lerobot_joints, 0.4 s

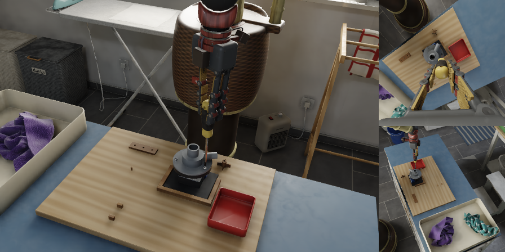R joints -19 20 31 79 0 50 43, 625 208 291, 1 0 -100, 41 91 0, 31. Torso joints 414. Camera 1292 459 759, -74 -33 -59, -44 90 4
{"j1.pos": -19.2, "j2.pos": 19.8, "j3.pos": 31.3, "j4.pos": 78.5, "j5.pos": 0.0, "j6.pos": 49.8, "j7.pos": 43.3, "grip.pos": 23, "t1.pos": 414.0}

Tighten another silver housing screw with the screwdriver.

{"j1.pos": -19.5, "j2.pos": 20.2, "j3.pos": 31.0, "j4.pos": 78.1, "j5.pos": 0.3, "j6.pos": 50.3, "j7.pos": -12.2, "grip.pos": 0, "t1.pos": 414.1}
